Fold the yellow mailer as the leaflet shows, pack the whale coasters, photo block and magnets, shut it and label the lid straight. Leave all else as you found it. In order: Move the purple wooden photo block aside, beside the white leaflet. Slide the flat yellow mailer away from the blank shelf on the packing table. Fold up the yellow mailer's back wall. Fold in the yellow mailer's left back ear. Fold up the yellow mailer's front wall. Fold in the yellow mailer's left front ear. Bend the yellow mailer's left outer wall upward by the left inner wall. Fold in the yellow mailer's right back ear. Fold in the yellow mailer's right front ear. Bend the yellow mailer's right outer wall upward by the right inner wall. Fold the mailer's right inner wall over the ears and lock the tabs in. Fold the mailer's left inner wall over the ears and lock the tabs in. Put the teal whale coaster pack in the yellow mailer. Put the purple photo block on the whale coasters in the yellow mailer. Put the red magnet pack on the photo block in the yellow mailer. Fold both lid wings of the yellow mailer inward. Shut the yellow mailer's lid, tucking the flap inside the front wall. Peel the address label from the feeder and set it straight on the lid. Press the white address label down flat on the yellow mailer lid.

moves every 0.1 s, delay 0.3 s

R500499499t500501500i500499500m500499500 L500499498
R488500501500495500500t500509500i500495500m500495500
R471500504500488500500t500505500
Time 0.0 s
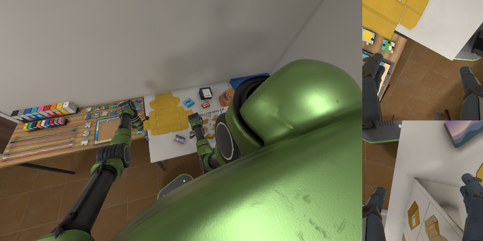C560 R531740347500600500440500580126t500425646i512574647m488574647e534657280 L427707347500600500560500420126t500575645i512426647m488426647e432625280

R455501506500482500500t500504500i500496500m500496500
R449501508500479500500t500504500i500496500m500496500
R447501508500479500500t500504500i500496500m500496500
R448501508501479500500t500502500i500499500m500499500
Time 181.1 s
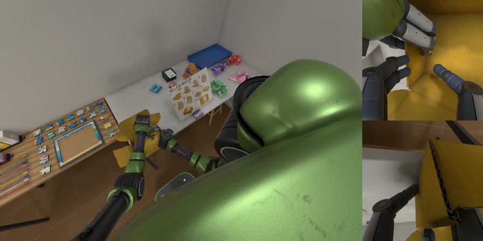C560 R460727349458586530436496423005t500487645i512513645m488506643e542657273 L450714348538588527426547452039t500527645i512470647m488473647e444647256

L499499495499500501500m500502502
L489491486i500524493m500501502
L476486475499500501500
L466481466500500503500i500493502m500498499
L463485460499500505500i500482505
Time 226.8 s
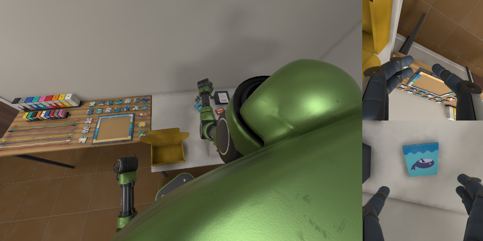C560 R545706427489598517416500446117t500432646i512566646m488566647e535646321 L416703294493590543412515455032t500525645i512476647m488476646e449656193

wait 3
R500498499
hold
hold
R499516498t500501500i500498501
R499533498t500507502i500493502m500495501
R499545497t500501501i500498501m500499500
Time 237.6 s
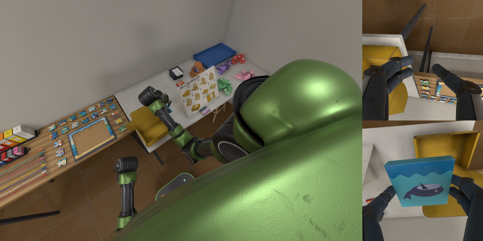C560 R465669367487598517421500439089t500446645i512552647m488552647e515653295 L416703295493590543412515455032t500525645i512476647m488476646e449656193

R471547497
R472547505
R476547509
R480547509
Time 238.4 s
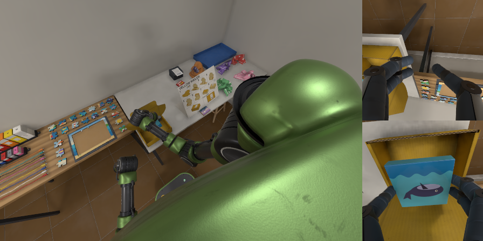C560 R445701359488598517420500439089t500446645i512552647m488552647e511653292 L416703295493590543412515455032t500525645i512476647m488476646e449656193

R501542500
R501539499
R501531499
R501523499
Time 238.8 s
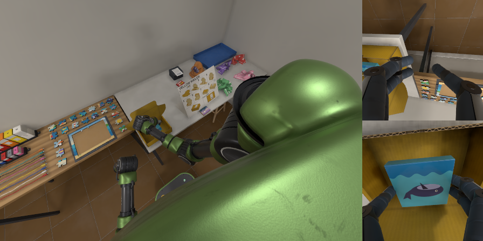C560 R444719360488598517420500439089t500446645i512552647m488552647e509652294 L416703294493590543412515455032t500525645i512476647m488476646e449656193

R501512499
hold
hold
hold
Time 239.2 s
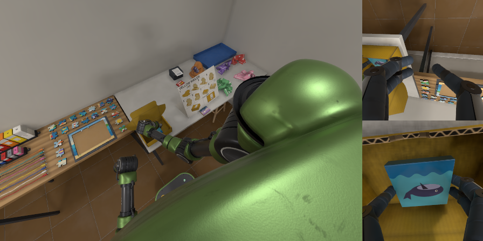C560 R444731360487598517421500439089t500446645i512552647m488552647e506651295 L416703294493590543412515455032t500525645i512476647m488476646e449656193

hold
Rt500506500i500495500m500496500
Rt500499500i500500501m500500501
Rt500499500i500502500m500502500
Rt500497500i500503500m500503500
Rt500497500i500503500m500503500
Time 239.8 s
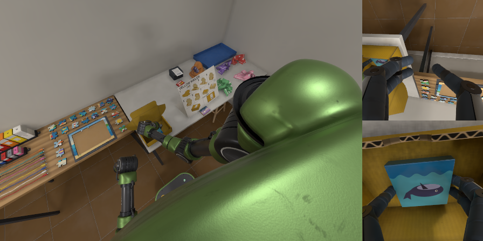C560 R444733360487598517421500439090t500446645i512552647m488552647e506651296 L416703294493590543412515455032t500525645i512476647m488476646e449656193

Rt500492500i500508500m500507500
Rt500492500i500509500m500509500
hold
R500499500
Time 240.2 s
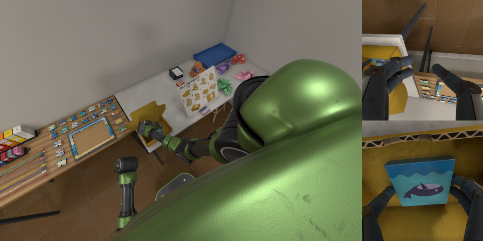C560 R444733360487598517421500439096t500443645i512555647m488555647e506651296 L416703294493590543412515455032t500525645i512476647m488476646e449656193

hold
hold
hold
R501489499
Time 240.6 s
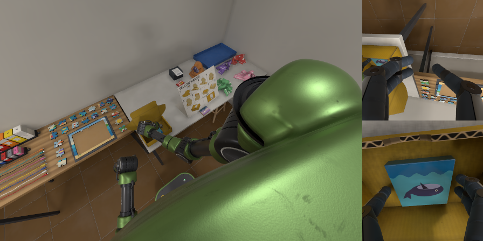C560 R444733360487598517421500439112t500435645i512564647m488564647e506651296 L416703295493590543412515455032t500525645i512476647m488476646e449656193

R501471499
R501455499
R501447500
R505446501
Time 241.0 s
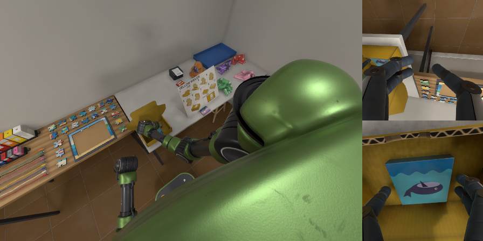C560 R444730360487598517421500439112t500435645i512564647m488564647e506651295 L416703294493590543412515455032t500525645i512476647m488476646e449656193

R511448505499500499500
R524459511
R540477519498500498500
R552492525498499498500
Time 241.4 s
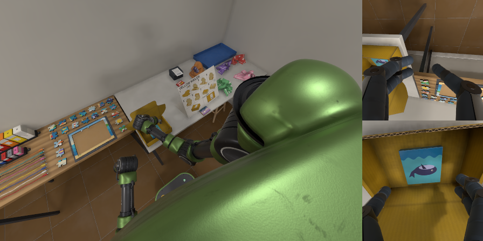C560 R444712361487598517421500439112t500435645i512564647m488564647e510652293 L416703295493590543412515455032t500525645i512476647m488476646e449656194

R558500528498499498500
R559502528498499498500
R559503528498499498500
R558502529498499498500
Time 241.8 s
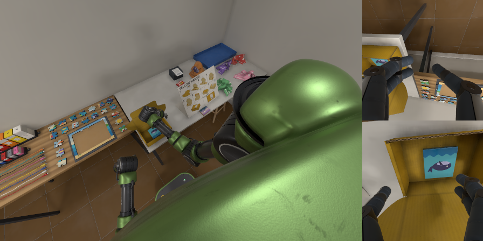C560 R459704368489598514421500439112t500435645i512564647m488564647e515654293 L416703295493590543412515455032t500525645i512476647m488476646e449656194

R559503528498500497500
R559502528498500497500
R559502528498499497500
R559502528498499498500
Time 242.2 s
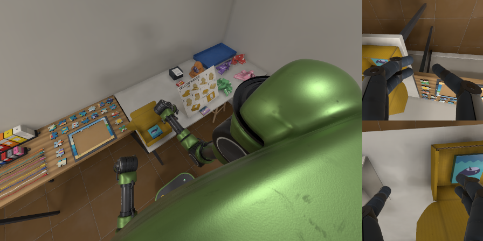C560 R480705378491599511422499438112t500435645i512564647m488564647e523655292 L416703295493590543412515455032t500525645i512476647m488476646e449656193

R558502528498499498500
R558502528498499498500
R558502528498499497500
R558502528
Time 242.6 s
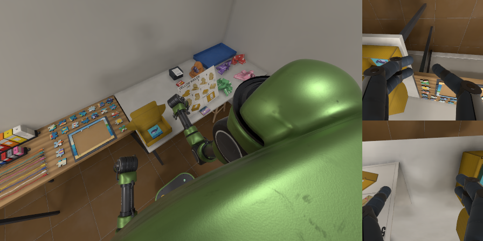C560 R501706389493600507422499437112t500435645i512564647m488564647e526655294 L416703295493590543412515455032t500525645i512476647m488476646e449656193

R558502528499500497500
R559502528498500497500
R559502528498499497500
R559502528498499497500
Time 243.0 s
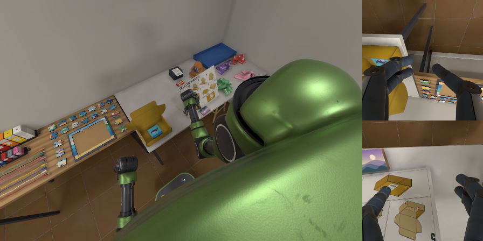C560 R522707399496600504423499436112t500435645i512564647m488564647e529654300 L416703294493590543412515455032t500525645i512476647m488476646e449656193

R558502527498499498500
R547501522
R528500512499500499500
R510499503500500499500
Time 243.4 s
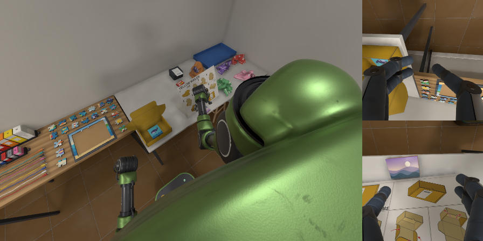C560 R543709410499600501424500435112t500435645i512564647m488564647e533651310 L416703294493590543412515455032t500525645i512476647m488476646e449656193

hold
hold
hold
hold
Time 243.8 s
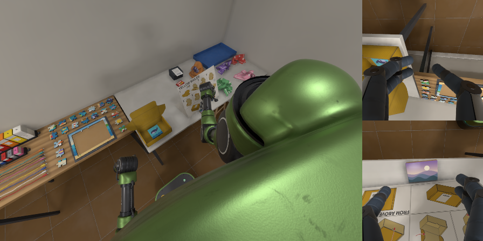C560 R553709414499600499424499435112t500435645i512564647m488564647e536648316 L416703294493590543412515455032t500525645i512476647m488476646e448656193

R500515499t500503500i500497500m500497500
R500531499t500504501i500498500m500498500
R500541498t500503500i500498500m500498500
R500541498t500504500i500498500m500498500
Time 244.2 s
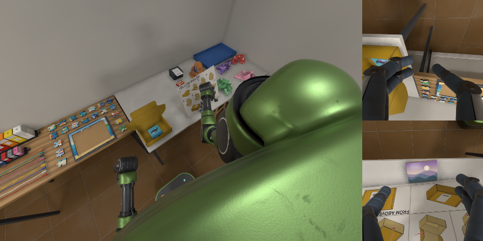C560 R553709414500600500424500435112t500435645i512564647m488564647e536649316 L416703294493590543412515455032t500525645i512476647m488476646e449656193

R500538498t500507501i500495501m500495501
R500534498t500499500i500499500m500499500
R500527499
R500520499m500502499
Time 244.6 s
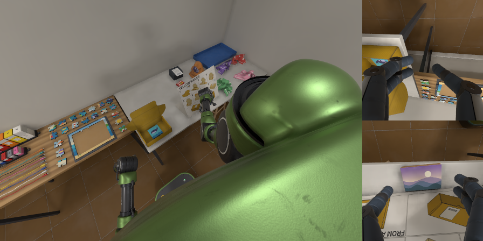C560 R553724414500600499424499435104t500440646i512561647m488561647e536648318 L416703294493590543412515455032t500525645i512476647m488476646e449656193

R500510499
hold
R500500498
hold
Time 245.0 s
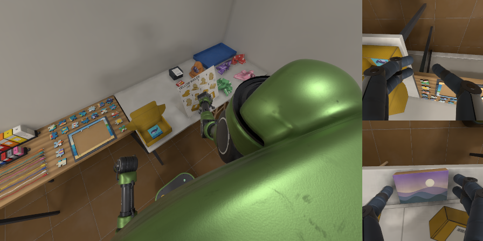C560 R553733414500600500424500435105t500438646i512560647m488560647e537646322 L416703294493590543412515455032t500525645i512476647m488476646e449656193

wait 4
R499498499
hold
hold
hold
Rt500504500i500496500m500494500
hold
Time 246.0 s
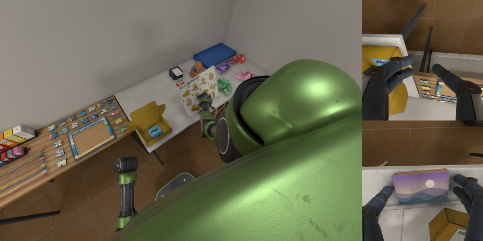C560 R553734414500600500424500435105t500438646i512560647m488561646e537645322 L416703294493590543412515455032t500525645i512476647m488476646e449656193

Rt500504500i500496500
Rt500504500i500496500m500494500
Rt500505500i500496500m500494500
Ri500496500m500494500
Rt500505500i500496500m500494500
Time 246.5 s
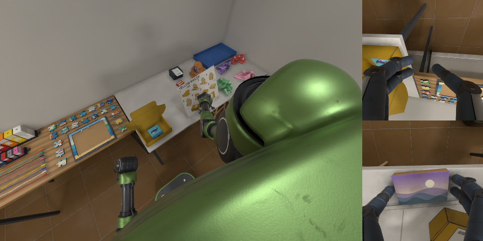C560 R553734414500600500424500435097t500442646i512557647m488556646e536645322 L416703294493590543412515455032t500525645i512476647m488476646e449656193

Rt500499500i500496500m500494500
Rt500499500i500495500m500499500
Ri500495500
Ri500495500
Rt500502500i500499500m500497500
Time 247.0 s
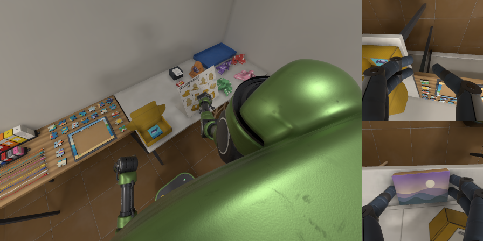C560 R553734414500600500424500435088t500446646i512552647m488550646e536645322 L416703294493590543412515455032t500525645i512476647m488476646e449656193

Rt500508500i500496500m500494500
Rt500512500i500493500m500491500
Rt500513500i500492500m500491500
Rt500513501i500490500m500488500
Ri500489500
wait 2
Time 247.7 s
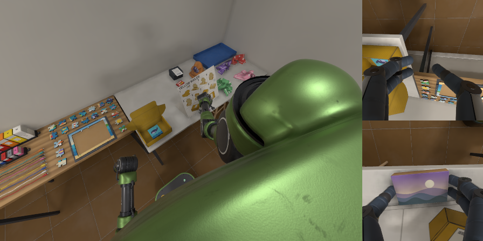C560 R553734414500600500424500435085t500446645i512549647m488548646e536645322 L416703294493590543412515455032t500525645i512476647m488476646e449656193

R501483497
R500468495
R494458489500501500500
R484458483
R468465476500501500500
R456474470500501500500
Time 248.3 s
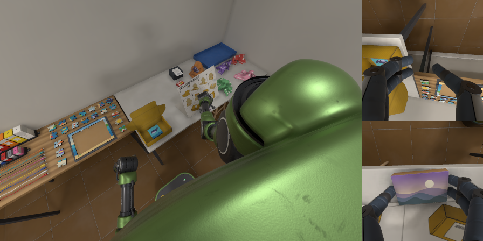C560 R553729413500600500424500435085t500446645i512548647m488548646e536647319 L416703294493590543412515455032t500525645i512476647m488476646e449656193

R448480466500502500500
R447482465500502500500
R446483465500502500500
R446483466499502500500
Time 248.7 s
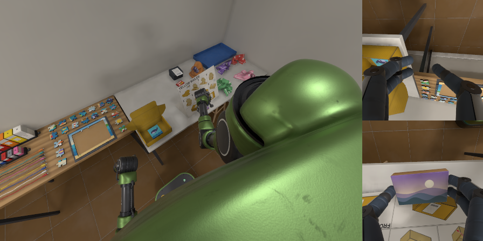C560 R543717406500600500423500436085t500446645i512548647m488548646e533652309 L416703294493590543412515455032t500525645i512476647m488476646e449656193

R445484467
R444486468499502501500
R442489470
R441491472
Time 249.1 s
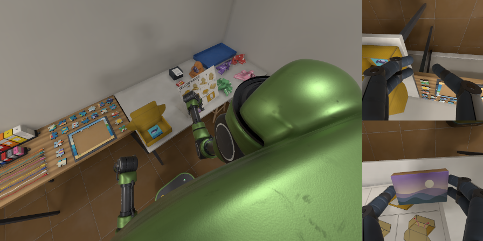C560 R524710394500600501422501438085t500446645i512548647m488548646e530655298 L416703294493590543412515455032t500525645i512476647m488476646e449656193

R440493474500500500500
R439495475
R438496476
R439496476
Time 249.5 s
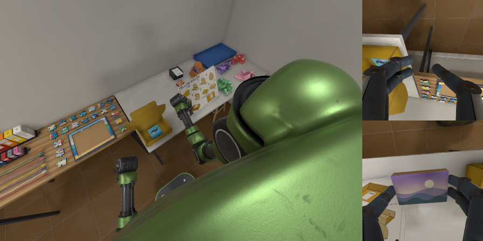C560 R504706383500600500420500439085t500446645i512548647m488548646e527655294 L416703295493590543412515455032t500525645i512476647m488476646e449656193

R439496477
R439496476
R439495477
R439495476
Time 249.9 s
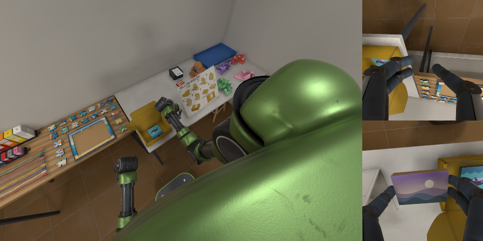C560 R481705374501600501421501439085t500446645i512548647m488548646e520654295 L416703295493590543412515455032t500525645i512476647m488476646e449656193

R439495476
R443496477
R461497484
R481498492
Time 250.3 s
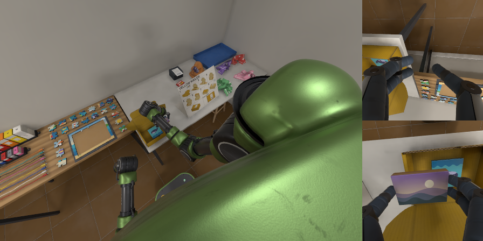C560 R459703366501600500421501439085t500446645i512548647m488548646e510651298 L416703294493590543412515455032t500525645i512476647m488476646e449656193

hold
hold
hold
hold
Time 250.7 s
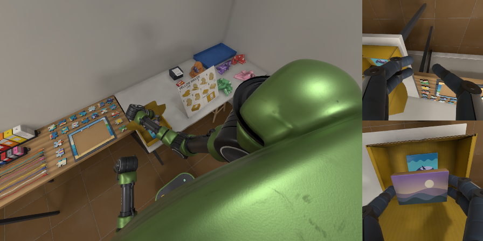C560 R444703360501600500421501439085t500446645i512548647m488548646e501648300 L417703294493590543412515455032t500525645i512476647m488476646e450656193

R501499500
R502500500
hold
R502500500
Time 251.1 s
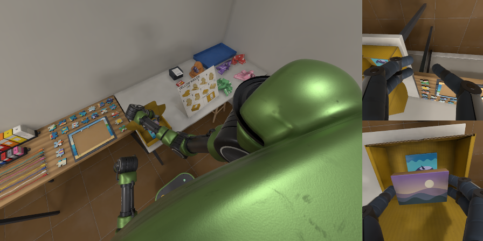C560 R443703360500600500421500439085t500446645i512548647m488548646e501648300 L416703294493590543412515455032t500525645i512476647m488476646e449656193

R501499500
hold
hold
R500516499
R500532499
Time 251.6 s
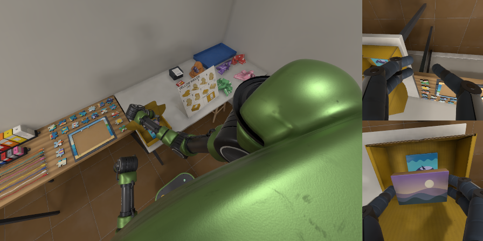C560 R444703360500600500421500439085t500446645i512548647m488548646e501648300 L416703294493590543412515455032t500525645i512476647m488476646e449656193

R501543499
R501543499
R501541499
R501537499
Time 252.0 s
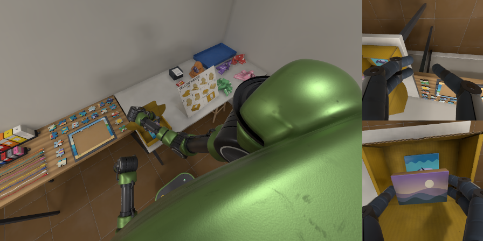C560 R444710360500600500421500439085t500446645i512548647m488548646e501648301 L416703294493590543412515455032t500525645i512476647m488476646e449656193

R501529499
R501521499
R501511499
hold
